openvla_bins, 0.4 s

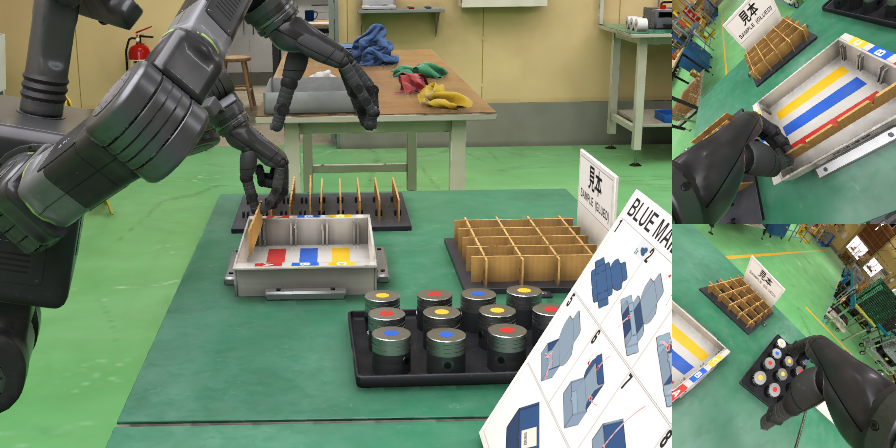R -18 -134 1332, 1 97 26, 98 -6 17, 96, tips 15 -12 123, 21 106 124, 4 106 125, -13 107 122, -28 104 102. L -127 -30 1728, -9 97 22, -100 -9 -3, 0, tips 15 -40 125, 21 -52 124, 5 -53 124, -10 -40 66, -21 -39 60. Base. Camera 486, -2 -97 -26

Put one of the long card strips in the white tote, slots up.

128 128 128 128 128 128 255 128 128 128 128 128 128 128 128 128 128 128 128 128 128 128 128 135 129 135 128 128 0 128 128 128 128 128 128 128 128 128 128 128 128 128 128 128 128 128 128
